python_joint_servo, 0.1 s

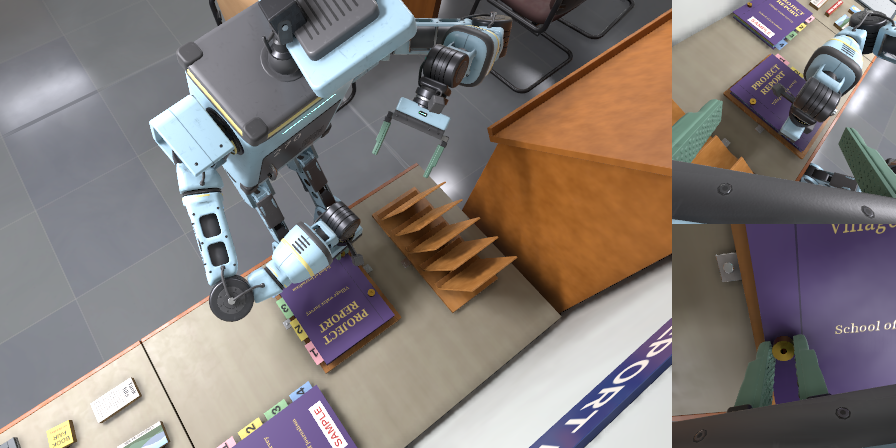R joints 79 31 -83 122 -117 96 89, 345 -93 51, 0 0 -100, -3 -100 0, 19. L joints 109 48 -59 129 -80 64 17, 383 56 401, 20 -74 -65, -94 -34 8, 110. Torso joints 457. Base. Camera 672 -401 1195, -32 28 -90, 69 72 -2
right.servo_j([1.386, 0.542, -1.451, 2.121, -2.046, 1.668, 1.556])
right.gripper.move(0.019)
left.servo_j([1.895, 0.841, -1.027, 2.257, -1.389, 1.124, 0.295])
left.gripper.move(0.110)
torso.move(0.457)
base.move(0.000, 0.000, 0.000)

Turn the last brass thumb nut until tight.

right.servo_j([1.309, 0.535, -1.369, 2.122, -2.092, 1.728, 2.024])
right.gripper.move(0.015)
left.servo_j([1.895, 0.840, -1.028, 2.257, -1.390, 1.125, 0.296])
